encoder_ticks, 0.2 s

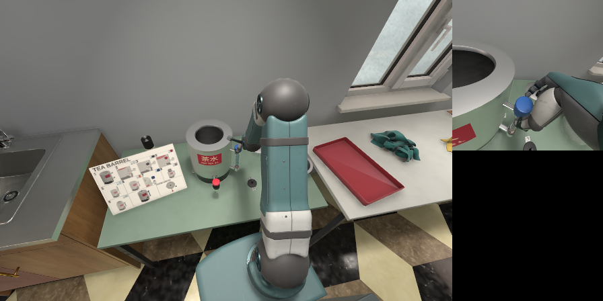R joints 16 35 119 -17 35, 604 -121 288, 27 28 -92, 73 -68 0, 33, tips 12 14 124, 18 80 126, 7 44 65. Torso joints 832. Base. Camera 14 148 990, 63 -21 -75, -32 -95 0
2228,2450,3406,1851,2447,33,12,14,124,18,80,126,7,44,65,832,0,0,2048

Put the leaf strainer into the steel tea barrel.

2229,2450,3406,1850,2446,36,15,12,124,16,80,125,7,44,71,832,0,0,2048
